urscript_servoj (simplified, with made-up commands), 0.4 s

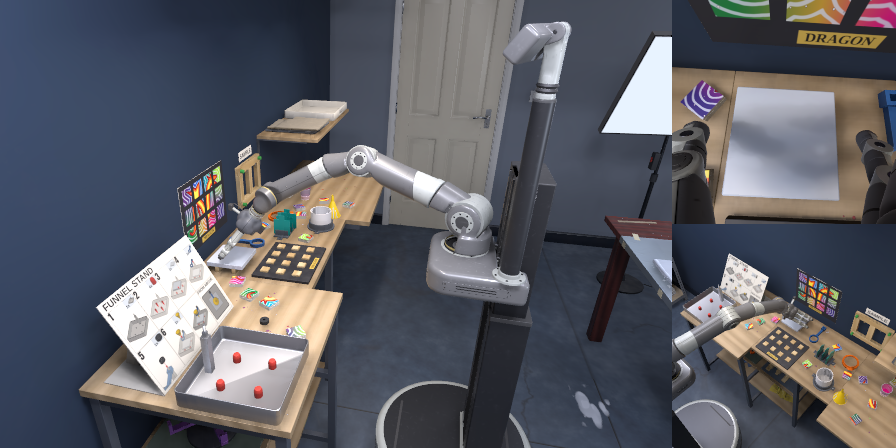R joints 20 68 21 56 -27 26 79, 939 -122 98, 60 2 -80, 4 -100 0, 152, tips 0 -93 176, 30 125 157, 0 90 178, -30 125 157. Torso joints 814. Base. Camera 149 1334 951, 22 -88 -43, -97 -25 1
servoj([0.3513, 1.1955, 0.3738, 0.9692, -0.4708, 0.4583, 1.3827])
rq_move(0)
set_thumb([0.000, -0.093, 0.176])
set_index([0.030, 0.125, 0.157])
set_middle([0.000, 0.090, 0.178])
set_ring([-0.030, 0.125, 0.157])
set_torso([0.814])
set_base([0.000, 0.000, 0.0000])

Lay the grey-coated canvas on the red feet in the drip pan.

servoj([0.3369, 1.2365, 0.3563, 0.9446, -0.4624, 0.4335, 1.3978])
set_thumb([0.000, -0.092, 0.176])
set_base([0.000, 0.000, 0.0001])
